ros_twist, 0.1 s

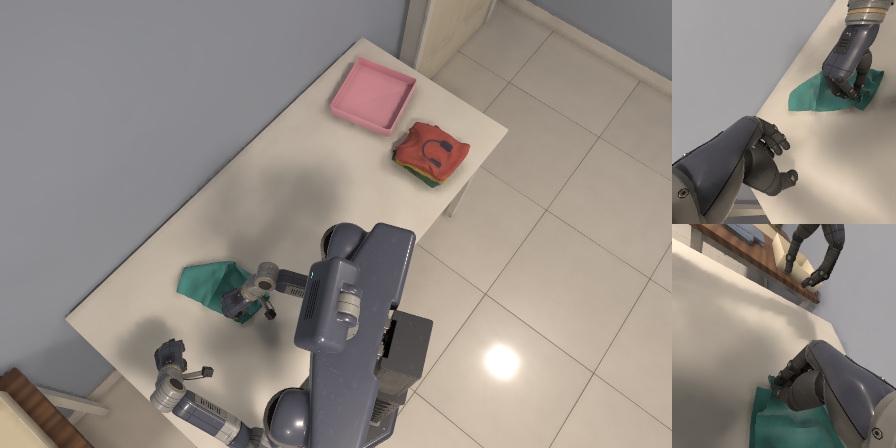R 385 -59 59, 5 4 -100, 76 64 7, 0, tips 14 36 125, 21 50 125, 3 49 126, -13 47 121, -28 49 109. L 474 125 149, 4 -6 -100, -57 82 -7, 31, tips 15 -24 125, 21 -70 125, 4 -70 125, -12 -71 122, -28 -73 109. Base. Camera -6 275 1747, 10 -40 -91, -96 -28 2

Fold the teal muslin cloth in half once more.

right_twist: {linear: {x: -0.018, y: -0.033, z: 0.058}, angular: {x: 0.00, y: -0.01, z: -0.04}}
right_gripper: {position: 0.001}
right_thumb: {thumb_x: 0.000, thumb_y: 0.000, thumb_z: 0.000}
right_index: {index_x: 0.000, index_y: 0.000, index_z: 0.000}
right_middle: {middle_x: 0.000, middle_y: 0.000, middle_z: 0.000}
right_ring: {ring_x: 0.000, ring_y: 0.000, ring_z: 0.000}
right_little: {little_x: 0.000, little_y: 0.000, little_z: 0.000}
left_twist: {linear: {x: 0.000, y: 0.000, z: 0.000}, angular: {x: 0.00, y: 0.00, z: 0.00}}
left_gripper: {position: 0.031}
left_thumb: {thumb_x: 0.000, thumb_y: 0.000, thumb_z: 0.000}
left_index: {index_x: 0.000, index_y: 0.000, index_z: 0.000}
left_middle: {middle_x: 0.000, middle_y: 0.000, middle_z: 0.000}
left_ring: {ring_x: 0.000, ring_y: 0.000, ring_z: 0.000}
left_little: {little_x: 0.000, little_y: 0.000, little_z: 0.000}
cmd_vel: {linear: {x: 0.000, y: 0.000}, angular: {z: 0.00}}
